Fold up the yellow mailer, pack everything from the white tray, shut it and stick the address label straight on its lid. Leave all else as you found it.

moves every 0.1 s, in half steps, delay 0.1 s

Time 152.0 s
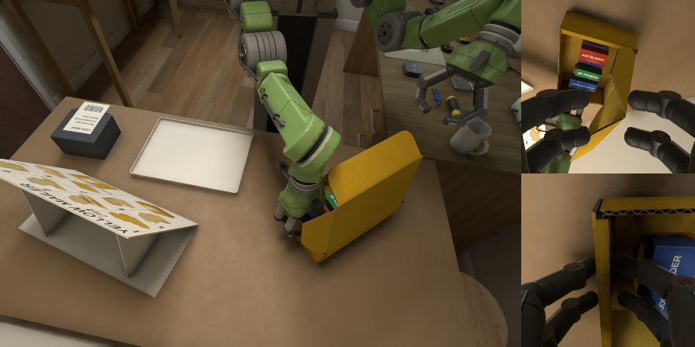C555 R531648316507599488584500554012t518487647i518515646m482517647r482483647e507594398 L596598353465585460575500434029t519523630i518477631m482477631r482523631e599594434

Rt500510495i500484494m500482493r500518493
Rt500516491i500476488m500475488r500525488
Ri500480490m500481490r500521490
Rm500482491
hold
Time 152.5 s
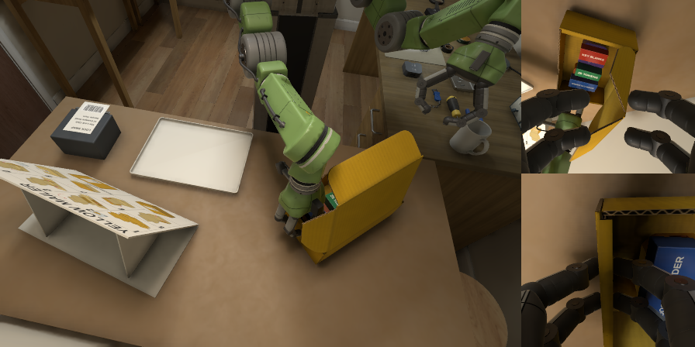C555 R531649316507599488585500553004t518489645i518509644m482509644r482489644e507594398 L596598353465585460575500434029t519523630i518477631m482477631r482523631e599594434

hold
hold
hold
L497498503
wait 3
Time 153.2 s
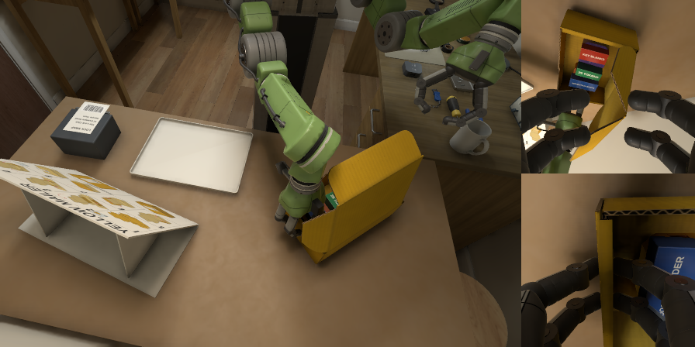C555 R531649316507599488585500553004t518489645i518509644m482509644r482489644e507594398 L596598353465585460575500434029t519523630i518477631m482477631r482523631e599594434

R486496518500508500500
R472496535500518500500
R463498543500522500500
R465496543500522500500
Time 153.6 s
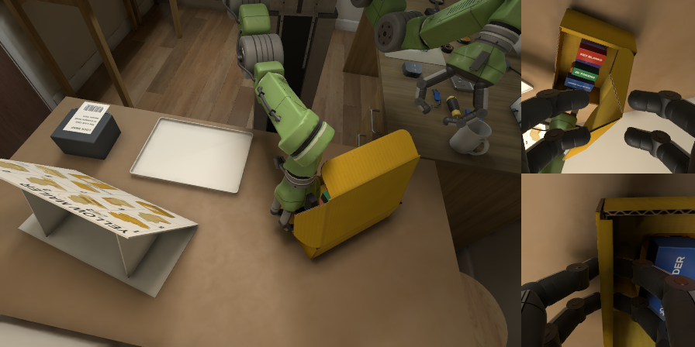C555 R527649321506599487589500545004t518489645i518509644m482509644r482489644e505599403 L596598353465585460575500434029t519523630i518477631m482477631r482523631e599594434

R467496544500522500500
R469498544500522500500
R470498547502522501500
R472498548502522501500
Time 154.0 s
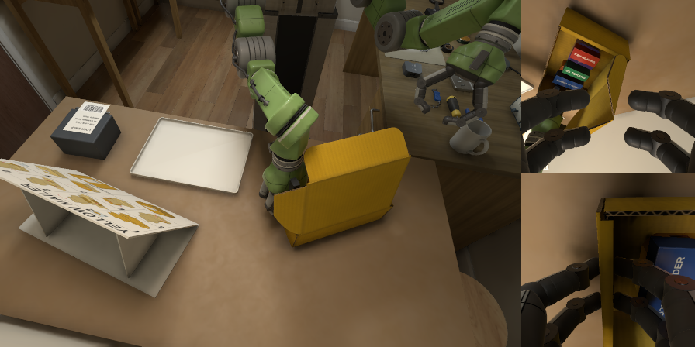C555 R521649330504599486595500530004t518489645i518509644m482509644r482489644e501605412 L596598353465585460575500434029t519523630i518477631m482477631r482523631e599594434

R474496548500522500500
R476498549500522500500
R479498550502522501500
R481498551502520501500
